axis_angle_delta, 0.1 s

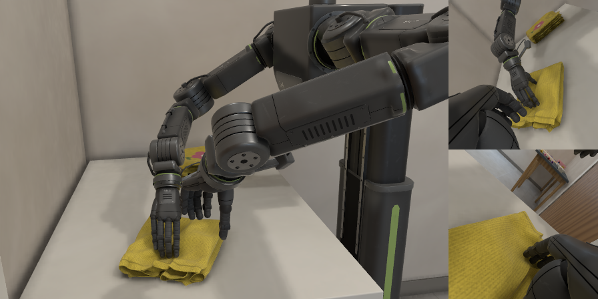R 421 126 20, 0 0 -100, 11 99 0, 81, tips 13 -11 103, 18 89 104, 3 90 105, -11 90 102, -23 87 86. L 363 345 167, 3 -8 -100, -30 95 -9, 55, tips 12 -6 105, 17 -73 105, 3 -73 105, -11 -74 103, -24 -75 91. Base. Camera 442 948 464, -16 -95 -28, -99 17 -2

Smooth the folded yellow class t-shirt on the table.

right position: 0.1 -0.6 -0.1; rotation: -0.01 0.01 -1.00 4.2; gripper: 8.0; thumb: 0.0 0.0 0.0; index: 0.0 0.0 0.0; middle: 0.0 0.0 0.0; ring: 0.0 0.0 0.0; little: 0.0 0.1 0.0
left position: 0.0 0.0 0.0; gripper: 5.5; thumb: 0.0 0.0 0.0; index: 0.0 0.0 0.0; middle: 0.0 0.0 0.0; ring: 0.0 0.0 0.0; little: 0.0 -0.1 0.0
base: 0.0 0.0 0.0
